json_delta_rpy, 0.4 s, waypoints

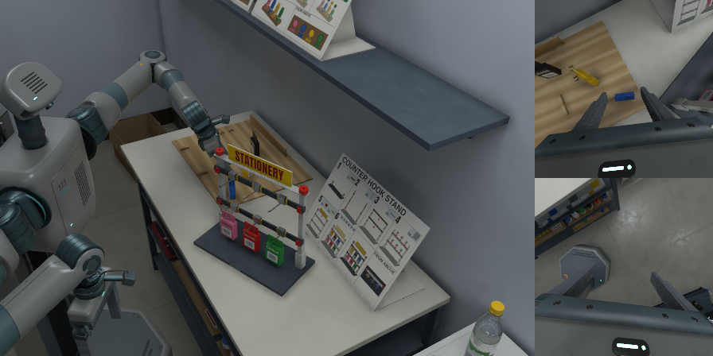R 353 -408 1014, 0 0 -100, 0 -100 0, 128. L 480 430 892, 40 12 -91, 28 -96 0, 77. Base. Camera 800 -1083 1999, -10 80 -60, 99 12 0

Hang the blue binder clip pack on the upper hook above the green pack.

{"right": {"position": {"x": 0.0, "y": 0.2, "z": 0.1}}, "left": {"position": {"x": 0.4, "y": 1.7, "z": -72.1}, "rotation": {"roll": 0.1, "pitch": 0.0, "yaw": 0.1}}}
